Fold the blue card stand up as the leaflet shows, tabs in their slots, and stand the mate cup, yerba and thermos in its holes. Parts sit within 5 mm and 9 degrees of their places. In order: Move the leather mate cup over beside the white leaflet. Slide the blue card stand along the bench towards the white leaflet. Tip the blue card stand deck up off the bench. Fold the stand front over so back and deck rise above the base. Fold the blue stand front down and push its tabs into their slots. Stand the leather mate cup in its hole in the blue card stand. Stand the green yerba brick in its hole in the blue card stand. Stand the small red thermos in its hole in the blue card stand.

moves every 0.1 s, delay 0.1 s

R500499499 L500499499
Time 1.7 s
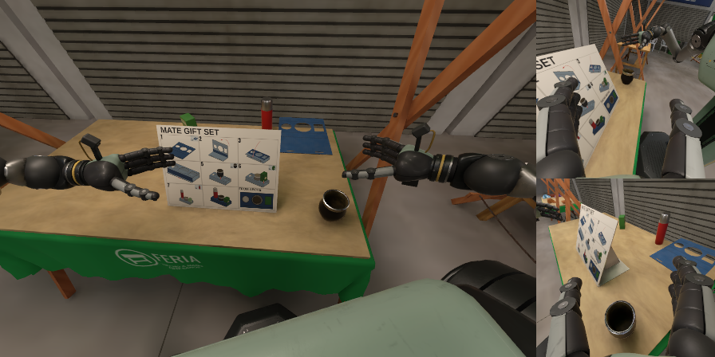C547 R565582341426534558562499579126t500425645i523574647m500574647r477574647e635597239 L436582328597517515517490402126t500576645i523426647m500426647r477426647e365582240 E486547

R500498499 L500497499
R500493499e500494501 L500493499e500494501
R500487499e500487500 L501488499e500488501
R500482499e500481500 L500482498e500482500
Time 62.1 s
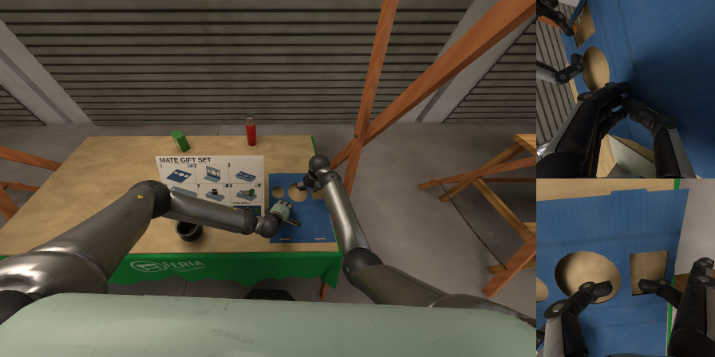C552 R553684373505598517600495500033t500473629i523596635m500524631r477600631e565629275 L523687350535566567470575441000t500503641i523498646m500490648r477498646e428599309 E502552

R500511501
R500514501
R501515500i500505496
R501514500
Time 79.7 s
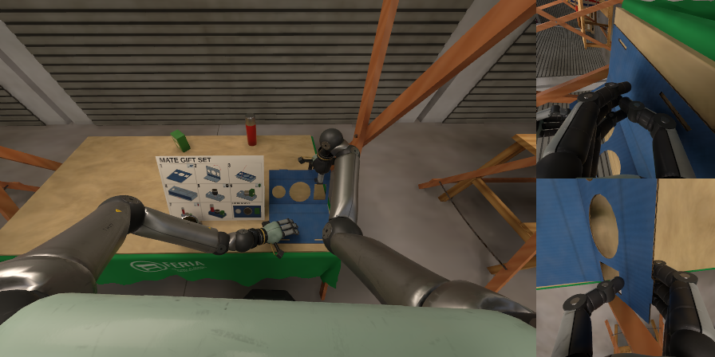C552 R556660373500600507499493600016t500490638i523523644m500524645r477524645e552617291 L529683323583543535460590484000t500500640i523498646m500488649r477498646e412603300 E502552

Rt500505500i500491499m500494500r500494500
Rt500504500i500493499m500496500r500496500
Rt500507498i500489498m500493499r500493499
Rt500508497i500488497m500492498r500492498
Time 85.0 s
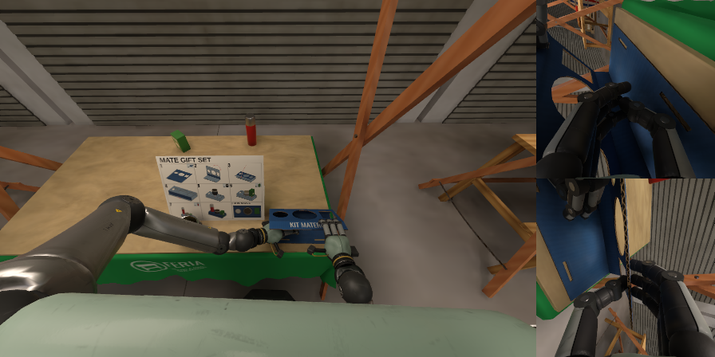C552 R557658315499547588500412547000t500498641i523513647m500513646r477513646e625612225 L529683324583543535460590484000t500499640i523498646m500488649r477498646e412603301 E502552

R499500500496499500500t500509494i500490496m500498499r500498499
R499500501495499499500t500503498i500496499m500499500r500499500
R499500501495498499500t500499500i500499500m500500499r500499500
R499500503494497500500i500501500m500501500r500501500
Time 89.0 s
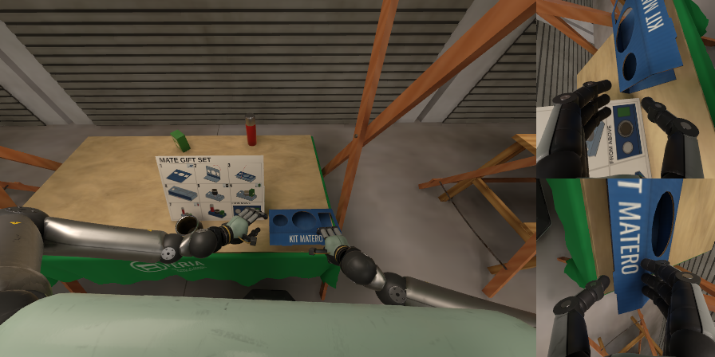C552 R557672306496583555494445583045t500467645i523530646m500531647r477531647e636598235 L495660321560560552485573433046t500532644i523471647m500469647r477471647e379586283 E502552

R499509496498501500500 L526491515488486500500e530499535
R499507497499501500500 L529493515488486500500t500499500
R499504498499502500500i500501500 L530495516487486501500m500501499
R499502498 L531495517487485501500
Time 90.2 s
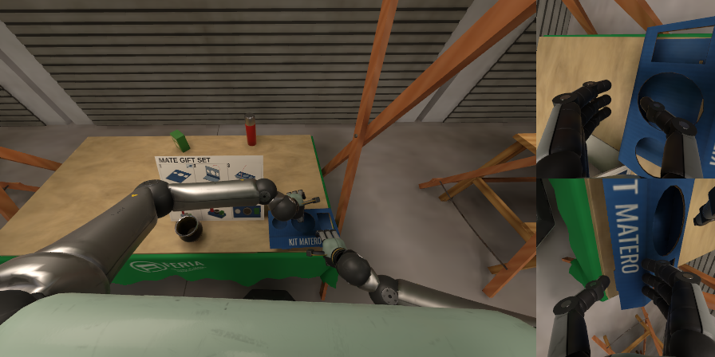C552 R556677304498585553496447585047t500467645i523531647m500532647r477531647e634601235 L537666341537580548519544412043t500531645i523471647m500471647r477471647e432599309 E502552

Ri500502500
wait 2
Rm500498499
hold
Rm500497499
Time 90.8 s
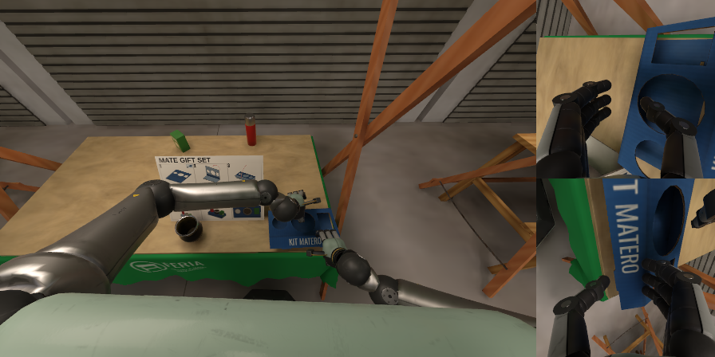C552 R556677304498585553497447585047t500467645i523531646m500532647r477531647e634601235 L537666341537580548519544412043t500531645i523471647m500471647r477471647e431599309 E502552

hold
Rm500498500
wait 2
Rr500499500 L500508501501497500500
Ri500501501 L501516502502495500500t500499500
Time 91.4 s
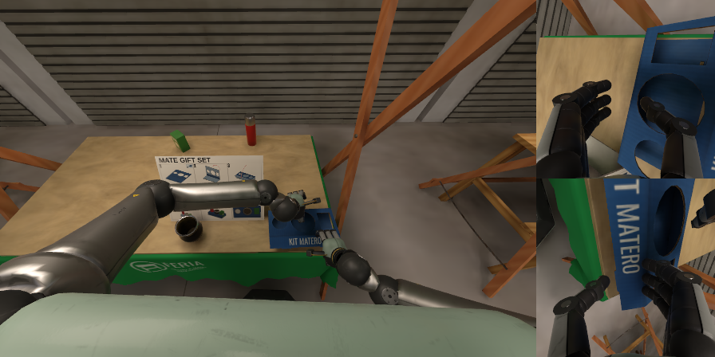C552 R556677304498585553497447585046t500467645i523531646m500531646r477531647e634601235 L537666341537580548519544412043t500531645i523471647m500471647r477471647e431599309 E502552

Rm500497500 L502518501503495500500
L502516501503495500500i500501500r500501500
L501515502504496500500m500501500
L502514501504497500500t500498500i500502500r500502500e510497503
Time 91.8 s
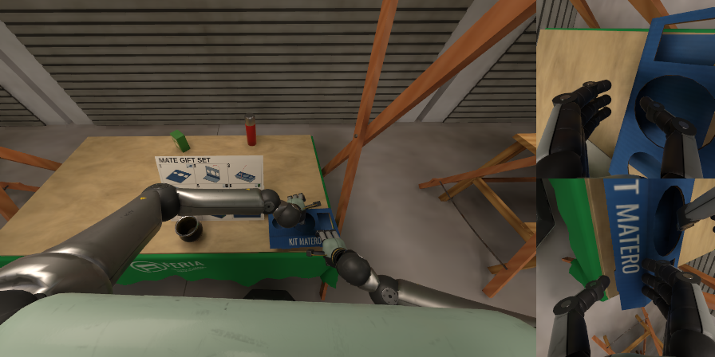C552 R556677304498585553496447585046t500467645i523531647m500531647r477531647e634601235 L537674342532578553525547416042t500530645i523471647m500471647r477471647e435602308 E502552

L503513501504498500500
L503512500504499500500t500492498i500504499m500503499r500504499
L502510499503499500500t500497500i500503500m500503500r500503500
L502508500503499500500t500495500i500505500m500505500r500505500
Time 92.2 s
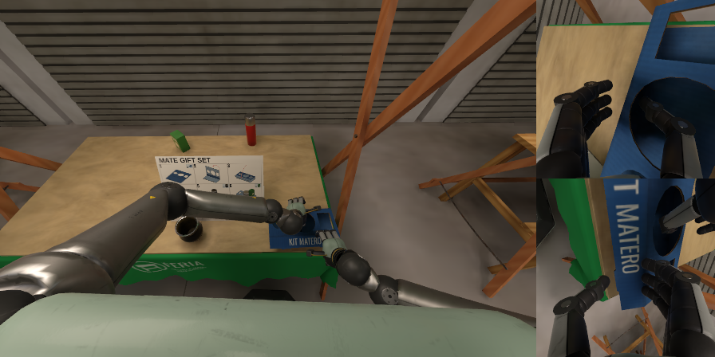C552 R556677304497585553496447585046t500467645i523531647m500531647r477531647e634601235 L539680343530575559527552419039t500528645i523473647m500472646r477473647e439601309 E502552

Ri500502500m500498500 L501506499503499500500i500505500r500504500
L501504499503499500500t500496500i500505500m500504500r500505500
L500504500502499500500t500496500i500505500m500504500r500505500
Rt500502500i500501500r500498500 L500503500502499500500t500496500i500505500m500504500r500505500
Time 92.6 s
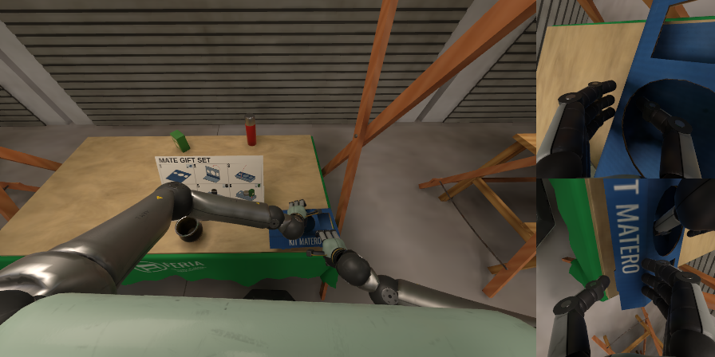C552 R556677304498585553496447585046t500467645i523531647m500531647r477531647e634601235 L540683343529572563529556422029t500524645i523479647m500477646r477478647e442601309 E502552

R498500501498500500500t500503500i500499500r500499500 L500503498502499500500t500496500i500505500m500504500r500505500
R499501503497500500500t500508498i500496499m500496499r500496499 L501503498t500495500i500505500m500505500r500502500
R499501504496500500500t500512497i500494499m500494499r500494499 L501503497i500505500m500508501r500501500
R500502504496500499500t500499500i500500501m500500501r500500501 L500503497t500496501i500505500m500504500r500501499
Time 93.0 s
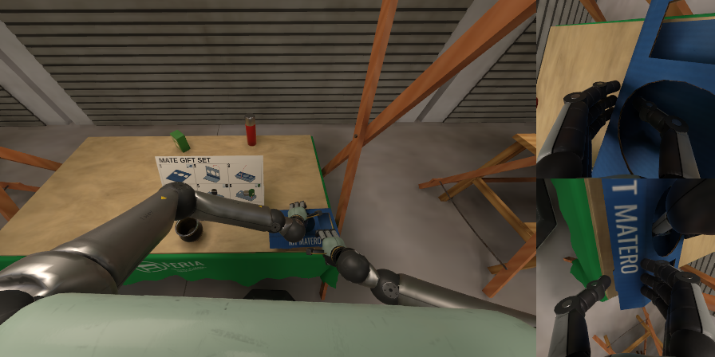C552 R556677305497586551496449586041t500470645i523529646m500529646r477529646e634601236 L540684343528571565530558424019t500518644i523484647m500481646r477480647e444601309 E502552

R500502504496500499500t500496501r500502501 L500503497t500497501i500505500m500499500
R500502504496501500500m500505501r500504501 L500503496t500496501i500501500m500499499
R500502505496501500500i500505502r500505501e487518500 Lt500496500i500501499r500502499
R501503505496501500500i500507501m500507501e485519502 Lt500495500
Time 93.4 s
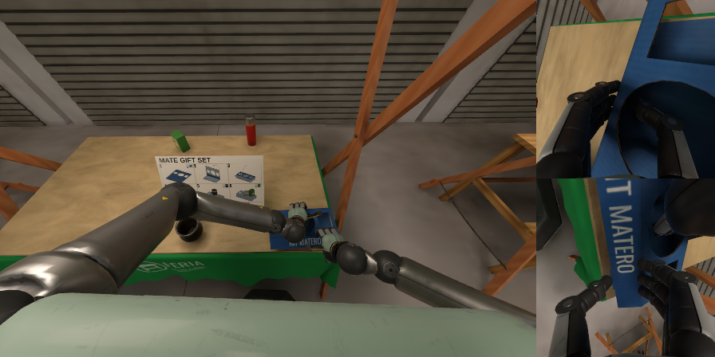C552 R556678306498589546496454589036t500471645i523524646m500524646r477525646e632604235 L540685343528571565530558424015t500514645i523485648m500481647r477478647e445602309 E502552

R501502505i500508501r500506501e488513501 Lt500495500r500503499
Ri500510502m500508502r500501500 Lt500495500r500503499
Ri500510502m500508502r500499500 Lt500497499i500506498m500505499r500505499
Ri500511503m500509502 Lt500489494i500511496m500510497r500510497
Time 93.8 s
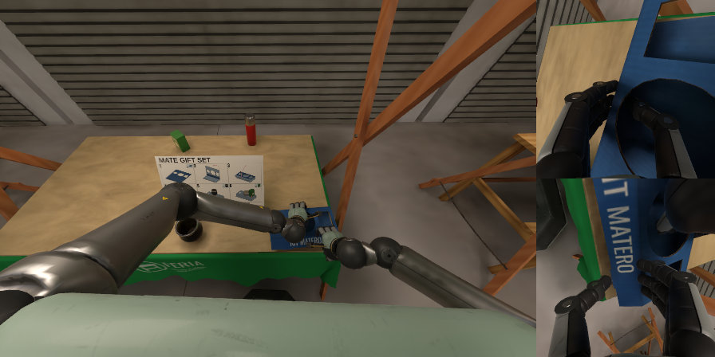C552 R557678307498590543496457590038t500470645i523524645m500525646r477530647e628608234 L540685343528571565530558424012t500508645i523482648m500479648r477476647e445602309 E502552

R499500502500500500500i500511502 Lt500481488i500516494m500515495r500515495
Ri500512502m500510501 Lt500480487i500518493m500516494r500517494
Ri500512502 Lt500485491i500517493m500515494r500516495
R498499503i500513502 Lt500490494m500515495
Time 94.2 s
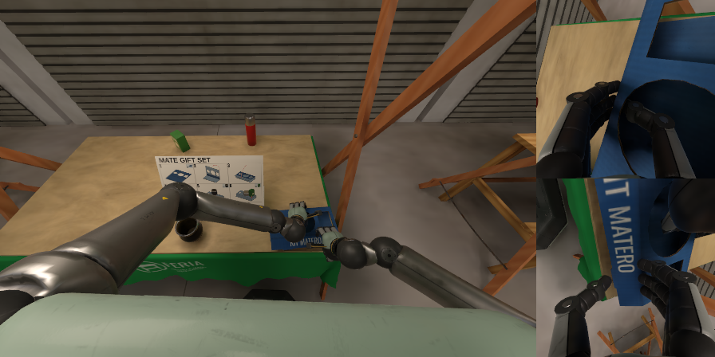C552 R557678307498591542496458590038t500470645i523525646m500526646r477529647e628608234 L540685344528570565530558424000t500497639i523486647m500483647r477479646e445602309 E502552

R498500504502500500500i500509501m500502500 Li500515494m500514495
R498501506503499500500t500501500i500499499m500499500r500499500
R498501507505499500500t500505499i500493498m500496499r500497499 Lt500489493
R498501508506499501500t500507498i500492498m500496499r500496499 Lm500513495
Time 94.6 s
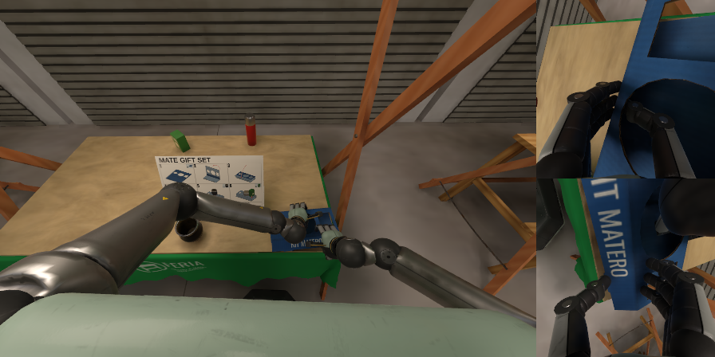C552 R557678309498589545495455589047t500469645i523537648m500534647r477529647e629607235 L541685343528570565530558424000t500497639i523487647m500484646r477480646e445602309 E502552

R497501508507499501500t500508498
R498501508509500501500t500509498i500497500m500498500 L500502496
R499501508510500501500t500511498i500498500m500498500
R499501508511500501500t500512498i500498500r500498501
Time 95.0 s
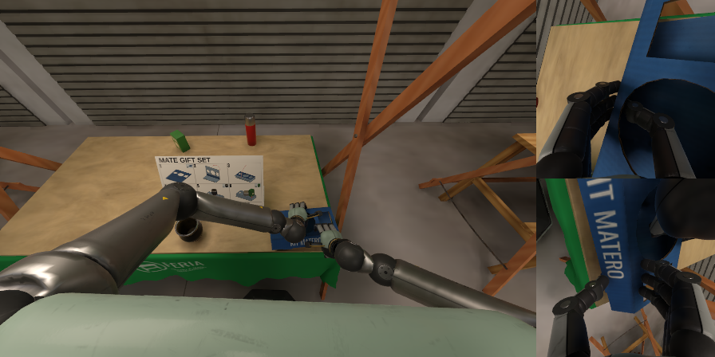C552 R556679312497585553495447584046t500466645i523529646m500530646r477526645e632603237 L540685344528570565530558425000t500497639i523487647m500483646r477480646e445602309 E502552

R499502509510500501500t500513498i500498500m500498500
R498502509509500501500t500514497i500498500r500497500
R498501510509500501500t500515497m500498500r500497500 L501503492
R498500510508500501500t500516497i500497500
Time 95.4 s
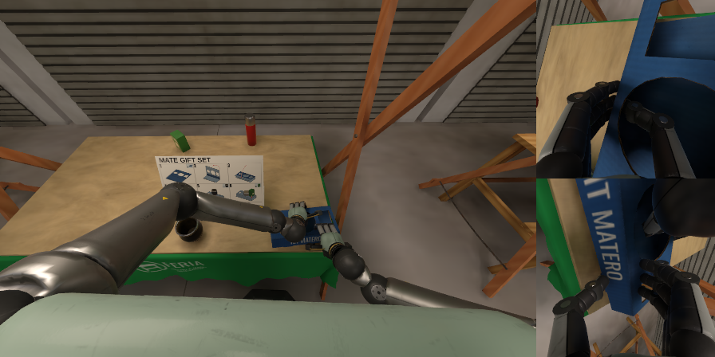C552 R557680314497577564495436577044t500466645i523528646m500528646r477525645e630606236 L540685344528570566530558425000t500497639i523486647m500483646r477481646e445602309 E502552

R497500511507500501500t500517496m500498499r500498500 L501502490t500491495i500518493m500514495
R497500511506501501500t500516496 Li500518492
R497500511504501502500t500515497i500499500r500500501 L502503489i500519492
R496500511503500502500t500514497m500501500 Lt500490494i500518493
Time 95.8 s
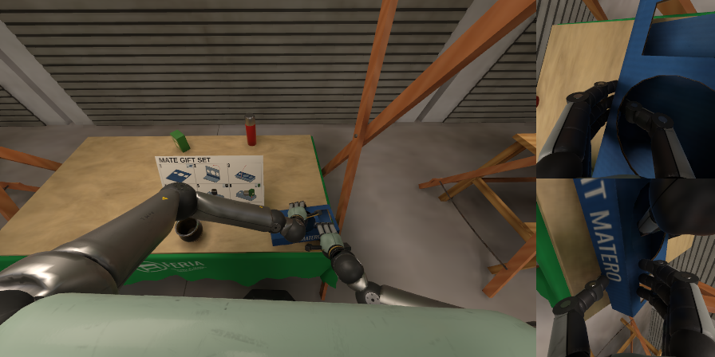C552 R557681317497570571495429570043t500466645i523527646m500526645r477523644e628609235 L540685344527570566531558425000t500496638i523484648m500482647r477481646e444602309 E502552

R496499510504500501500t500513498i500500501m500502501r500501502 L502503488
R496499508504500502500t500510498i500502500m500504501r500503502 L502503487t500491494i500519492
hold
L503503488
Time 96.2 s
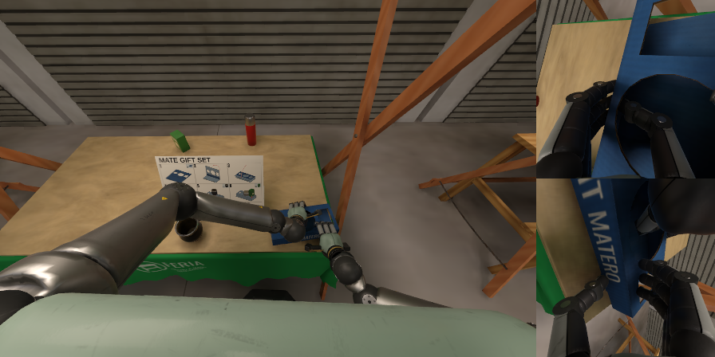C552 R557681318497567574495426567044t500466645i523527646m500528646r477523644e627610235 L540685344527570566531558425000t500495638i523483649m500482647r477481646e444602309 E502552

R496498508
R496497508502500501500t500509499r500499500
Rr500500501
R496497507
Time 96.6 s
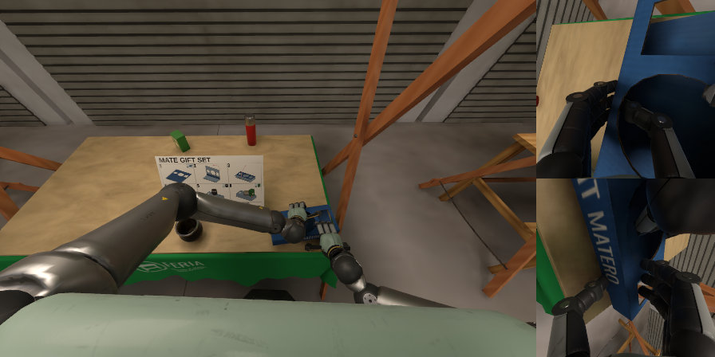C552 R557681318496568573495427568046t500466645i523529646m500530646r477525646e627609235 L540685344527570566531559425000t500495638i523483648m500482647r477481646e444602309 E502552

Ri500500501
R496497509r500500499
R496497512
R496497513 Li500518492
R495497513e498502508
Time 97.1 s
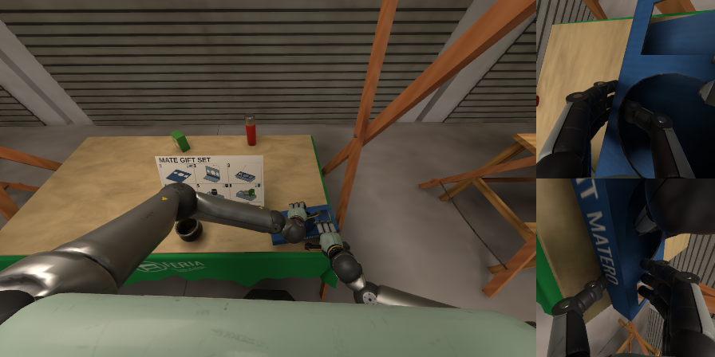C552 R557681319497568573495427568046t500466645i523529646m500530646r477525646e627609235 L540685344527570566531559425000t500495639i523483648m500482647r477480646e444602309 E502552

R495497514
R495497515
hold
hold
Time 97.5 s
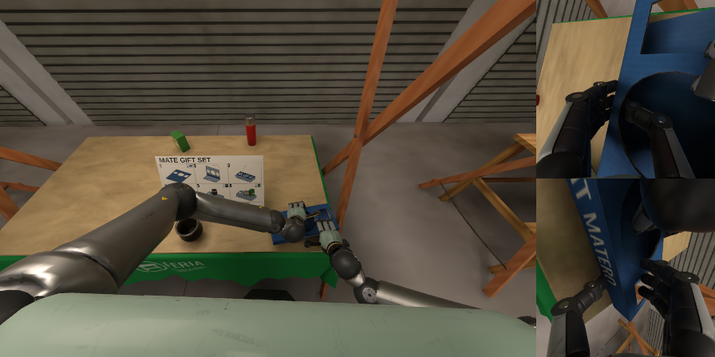C552 R557681321497569573494427569047t500465645i523529647m500530646r477526646e628609237 L539685344526570566531559425000t500495639i523483648m500481647r477480646e444602309 E502552

hold
hold
R495498511
R495498513
R495498514
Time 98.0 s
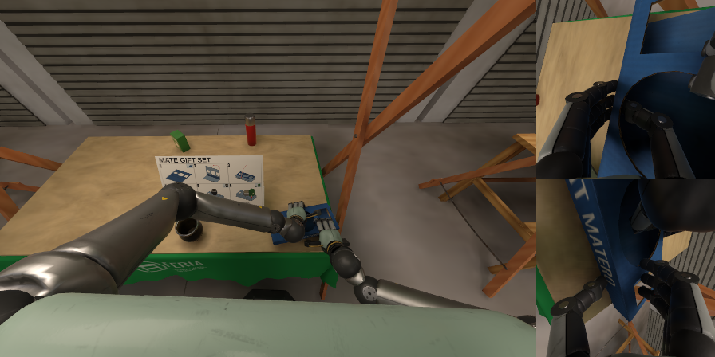C552 R557681321497569572494428569048t500464645i523529647m500530646r477526646e628609238 L539685345526570566531559425000t500495639i523483648m500481647r477480646e444602309 E502552

R495498514 Li500519492
R494498514
R494498515
hold
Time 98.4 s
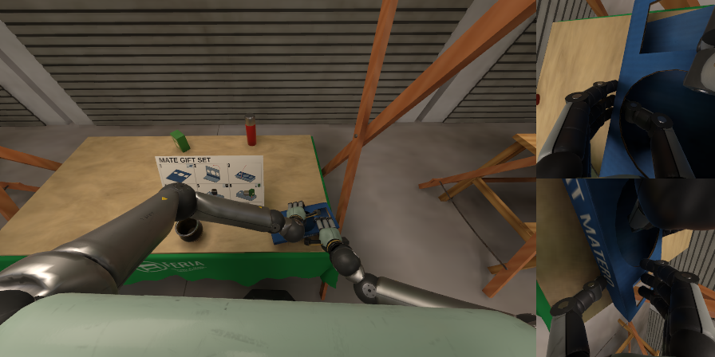C552 R557681322497569572494428569048t500464644i523529647m500530646r477526646e628609238 L538685345526570566531559425000t500495639i523483648m500481647r477479647e444602309 E502552

hold
hold
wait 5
R494499512503501503500
R494501513501501502500
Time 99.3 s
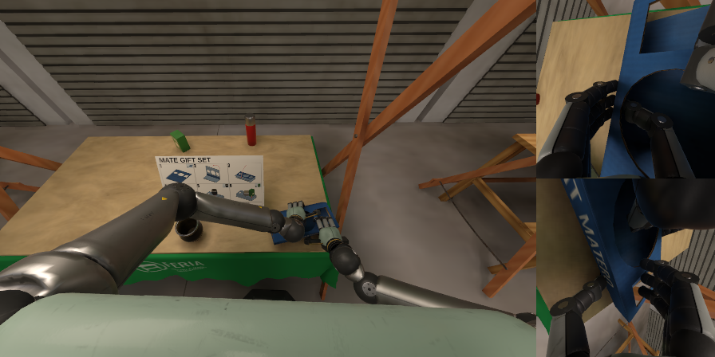C552 R557681323497569572494428569048t500464644i523529647m500530646r477526646e628609239 L538685345526570566531559425000t500495639i523483648m500481647r477479647e444602309 E502552

R494502513500501502500
R494502513499501502500
R494502512499501502500
R494503510500501502500
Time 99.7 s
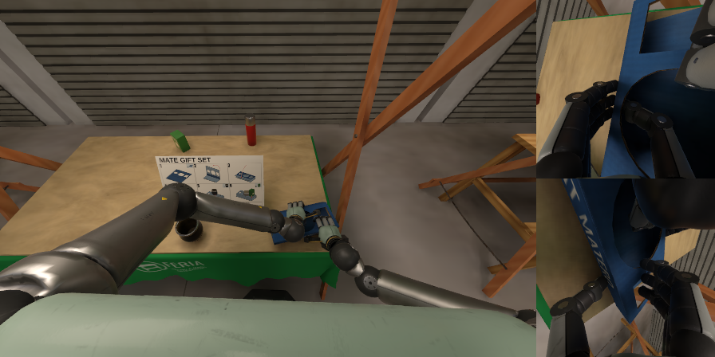C552 R557682323497574567494432574047t500466644i523529647m500530646r477526646e629608240 L538685345526570566531559425000t500495639i523483648m500481647r477479647e444602309 E502552

R495503508500500502500
R495502505500500502500 L509500486
R495502500499501502500
R495502494498501502500 L509500487
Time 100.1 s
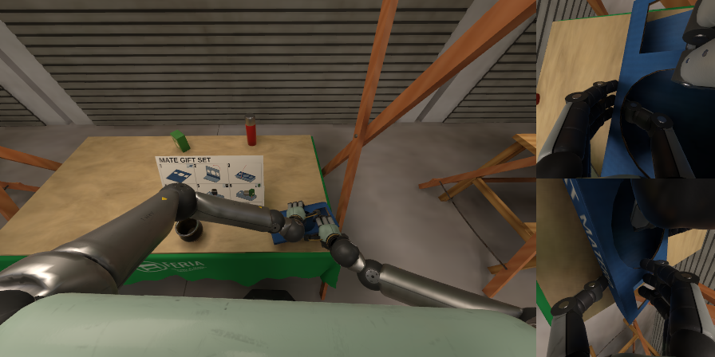C552 R557682323497576565494435576049t500467644i523529647m500533646r477526646e629607240 L538685345526570566531559425000t500495639i523483648m500481647r477479647e444602309 E502552

R495501488497501501500 L508500489
R496499485495500501500
R497497487495500500500m500494500 L504500494t500490493i500517493
R497495489496500500500m500491499 L502500497i500515494m500514495
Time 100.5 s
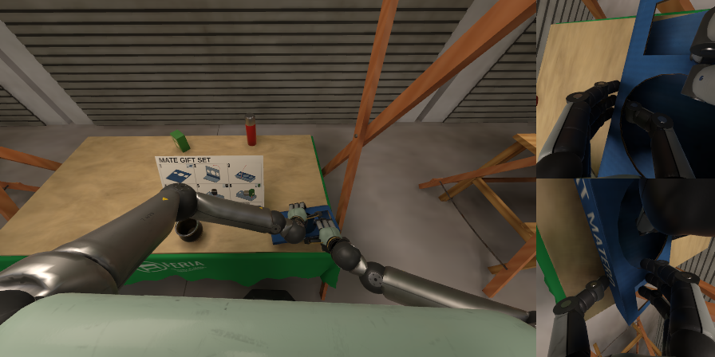C552 R557682318497579561495439579051t500468645i523529647m500537647r477526646e630606239 L540685343527571565530558425000t500496639i523485647m500482647r477479647e445602309 E502552

R498493490
R498491491t500506499i500498499e505493501 L500501498
R498494494i500497499m500495500r500499500
Ri500496499m500497500r500496500
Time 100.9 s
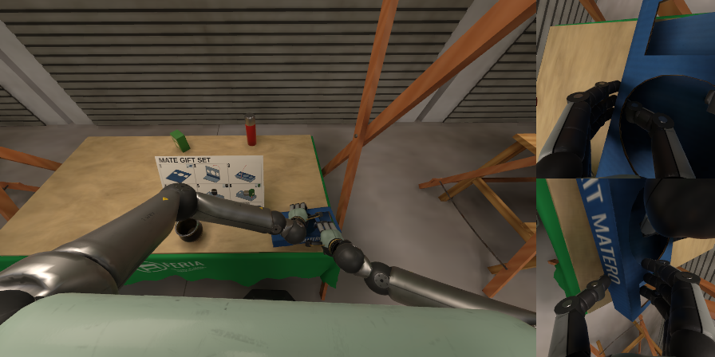C552 R557679314497581558495442581045t500470645i523531647m500532646r477528646e633603239 L541685342528571565530558424000t500497639i523486647m500483647r477480647e445602309 E502552

Rm500499500r500495499
hold
Rr500495499
hold
R499499498
R498499498
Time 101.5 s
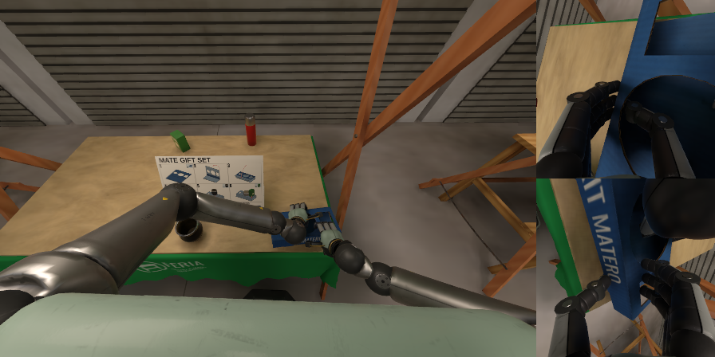C552 R556679314497582558495442581044t500470645i523530646m500531646r477528646e632603239 L541685343528571565530558424000t500496639i523486647m500483647r477480647e445602309 E502552

hold
Rt500505499i500498500m500498500
Rt500505499
Rm500498500
Rm500499500 Lt500494497i500507498m500507498r500507498
Rt500504499r500497499 Lt500499500i500501500m500501500r500501500
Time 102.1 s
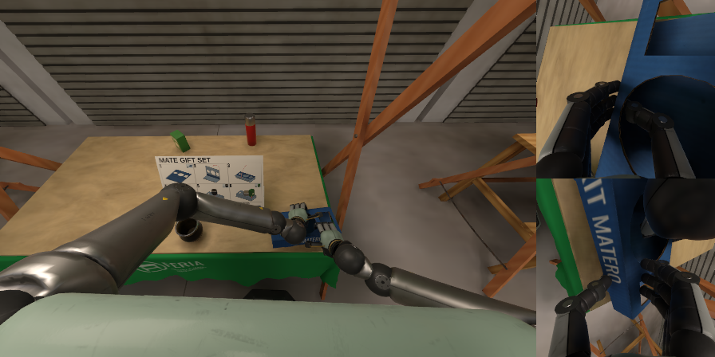C552 R556679314497582558495442581042t500471645i523529647m500530646r477528647e632603239 L541685342528571565530558424000t500497639i523485648m500482647r477479647e445602309 E502552

Ri500499500m500501500 Lt500501500i500499500m500499500r500499500
Rt500503500
Lt500502500i500500499m500500499r500500499
Rt500502500i500500499 Lt500502500i500500499m500500499r500500499
Rm500499500 Lt500507501i500496500m500496500r500496500
Ri500500501 Lt500517504i500495499m500495500r500494500
Lt500518505m500495500
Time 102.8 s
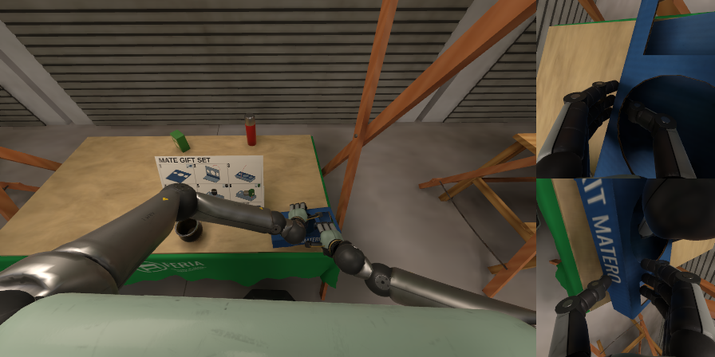C552 R556679314497582558495442581043t500470645i523530646m500531646r477528646e632603238 L541686342528571565530558424005t500501639i523481647m500478647r477475646e445602309 E502552

Rt500503499i500499500 Lt500515504i500499499m500498499r500498500
Rr500498500 Lt500510503i500501500m500501500r500501500
Lt500508503m500502500
Rt500502500r500499500 Li500503500m500505500r500504500
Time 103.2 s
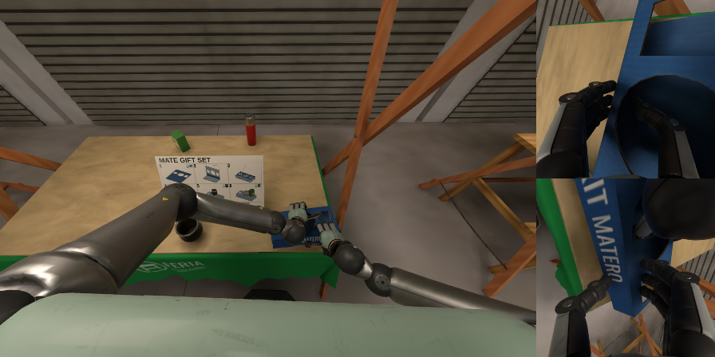C552 R556679314497582558495442581041t500471645i523529646m500530646r477528646e632603238 L541685343528571565530558424020t500514643i523479647m500476647r477473646e445602309 E502552

Lm500505500r500505500
Lt500506502m500501500r500505500
Rm500501500 L500501500498500500500t500502502m500501500r500501500
Rt500501500i500501500 L499501502494501499500t500499500i500503499m500503499r500502499e496503498
L497502504491501499500t500496499i500504499m500504499r500503499
L496501507489501499500t500499500i500503499m500503499r500502499
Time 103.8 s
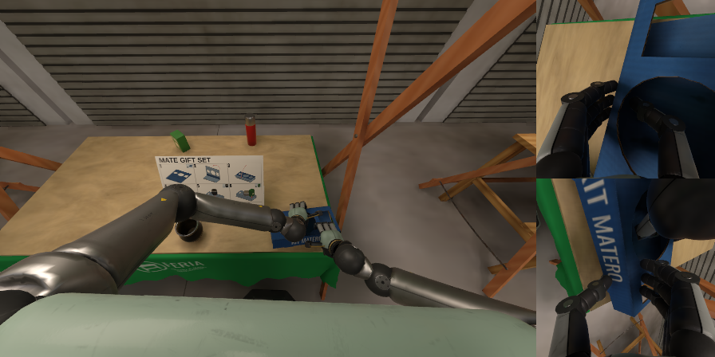C552 R556679314497582558495442581042t500471645i523529646m500530646r477528646e632603239 L541685343529573562530555422018t500514643i523481647m500478647r477475647e443603308 E502552

Rr500499500 L496501508489501499500
L496500507490500499500t500505501
L496501504492500499500t500510503i500498501r500504501
L498504501t500512503
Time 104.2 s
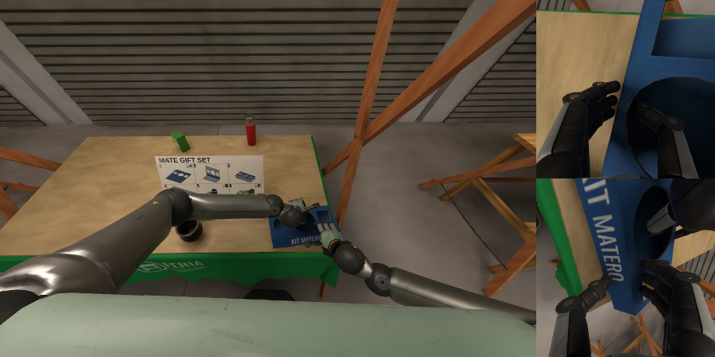C552 R556679314497582558495442581042t500471645i523530646m500531646r477528646e632603238 L540686346531581549529541414014t500512643i523484646m500481646r477477646e440605306 E502552

L498506500t500512503
Rt500499500r500501500 L498508499t500514504i500499500m500501501r500502500
R499500501 L498509499t500515505
R499499503501499500500 Lt500517505
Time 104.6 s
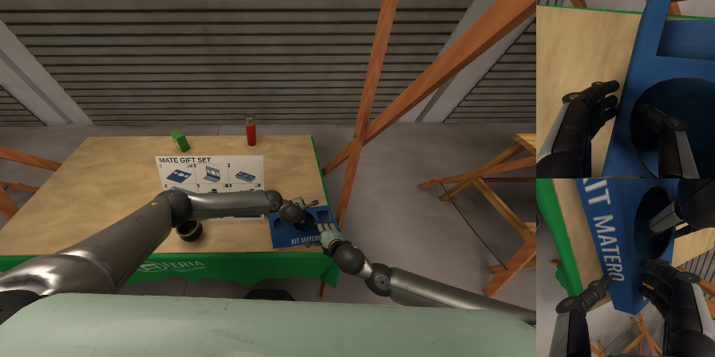C552 R556679314497582558495442581042t500471645i523530646m500531646r477528646e632603239 L540686347532583547530538412015t500513642i523482647m500481646r477481647e440606306 E502552

R499499505502498500500 Lt500518506
R499499506502498500500t500499500i500499500m500498500 Lt500520506r500502500
R499499506502498500500 Lt500521506
R498498507502498500500 Lt500523506r500502499
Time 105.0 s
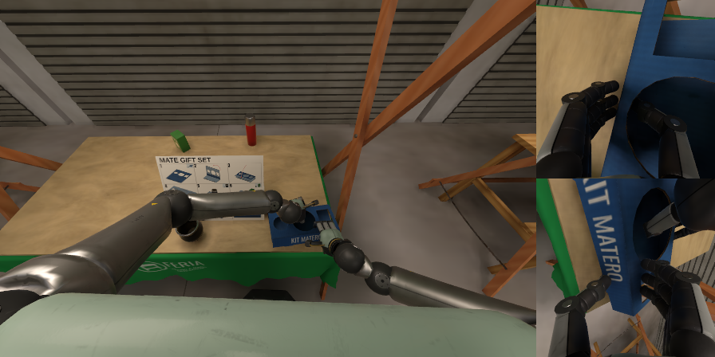C552 R556679316495580559493441580044t500469645i523530646m500531646r477528646e633603239 L540686347532583547530538412014t500513642i523482647m500482647r477480647e440606307 E502552

R498499508502498500500t500501500 Lt500524507
R498499509502498501500t500502500 Lt500525507r500502499
R498499509502498501500 Lt500526507r500503499
R498499509502498500500t500503500 Lt500526506
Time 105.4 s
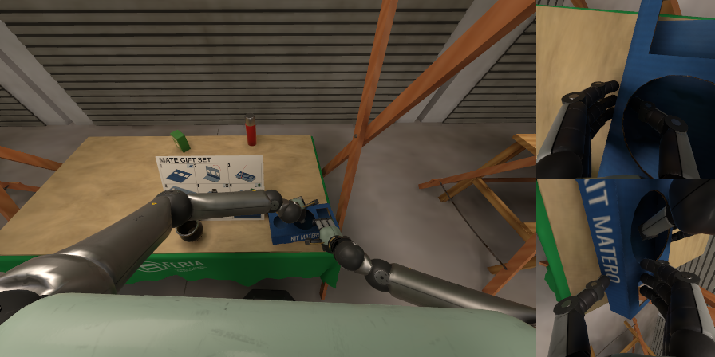C552 R556678319493579561491439578043t500468645i523529646m500529646r477528646e633603240 L540686347532583547530538412016t500515642i523482647m500482647r477480647e440606307 E502552

R497500509 Lt500527506
R498500509501499500500t500504500 Lt500528506
R498499509 Lm500500499
R498499508501500501500 Lt500528506r500504499
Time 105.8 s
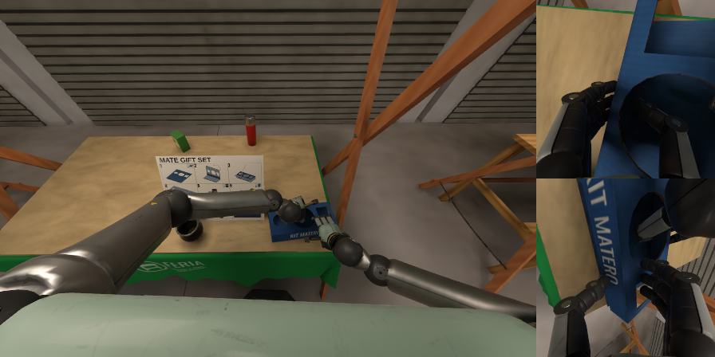C552 R555679322492578562489438577044t500468645i523529646m500529646r477528646e632603241 L540686348532583547530538413018t500516643i523482647m500481647r477480647e440605307 E502552

R498500506t500505499 Lm500501499
Rt500506499 Lt500528506
Lr500505499
Rt500506499 Lt500528506m500502499
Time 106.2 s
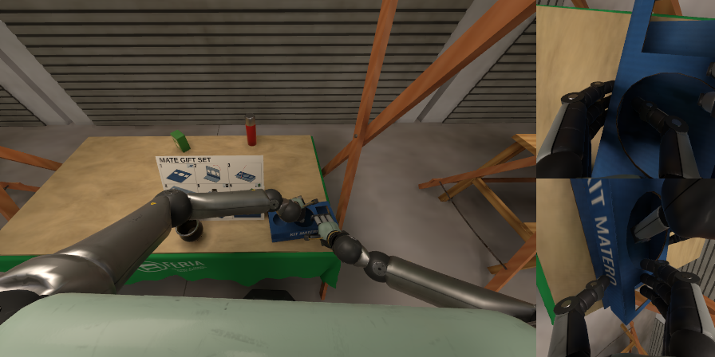C552 R555679323492578562489438577043t500468645i523529646m500529646r477528646e632604242 L539685348532583547530538412019t500517643i523481647m500480647r477480647e440605307 E502552

hold
R499499504t500506499 Lt500528506i500502500m500503499r500505498
R498500506 L500509496
R498501508t500506499 Lt500528506
R498502507 Li500502499r500505498
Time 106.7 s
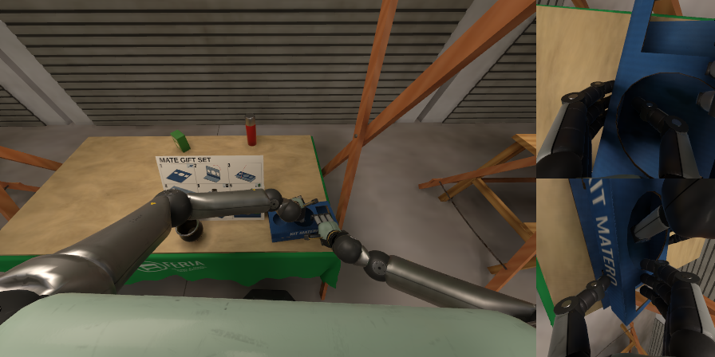C552 R555679324492578562489438577042t500469645i523529646m500529646r477528646e632604242 L539685348532583547530538412020t500518644i523481647m500480647r477481647e440605307 E502552

R499502505
R499504504t500507499 L500510495i500503498m500504499
R499505503t500507500m500499501
R499505502t500508500m500498501
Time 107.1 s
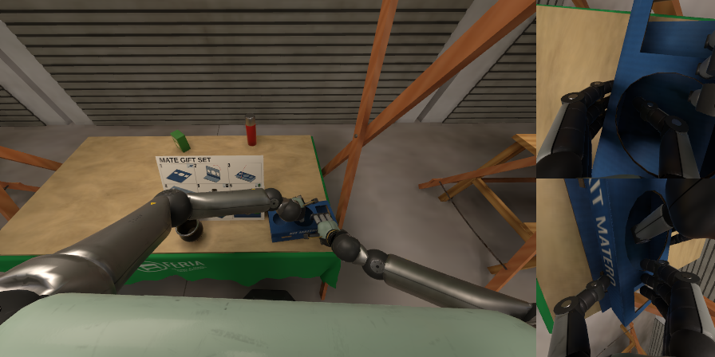C552 R555680325491578562489437577044t500468645i523529646m500530646r477528646e631605243 L539685348532583546530538412021t500519644i523480647m500480647r477481647e440605307 E502552

R499505500 Lt500526505i500504499m500505499r500506498
R499505499 Lt500525504r500506497
R500505498m500495500 Li500505498
R500504497t500505499m500493500 Lm500505498
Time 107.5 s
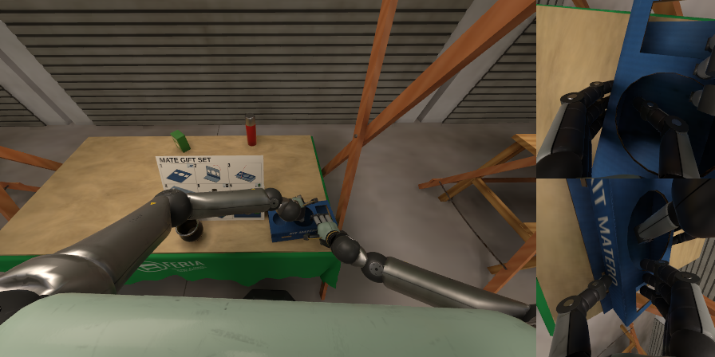C552 R555681324491577563490436576044t500471645i523529646m500533647r477528646e631605242 L539685348532583546530538412021t500519644i523480647m500480647r477481647e440605307 E502552

R500504495m500491499 Li500505498m500505498
R500503493m500490499 Lt500524504
R500503494t500502499m500488499 Lt500523505i500504499
Rm500487498
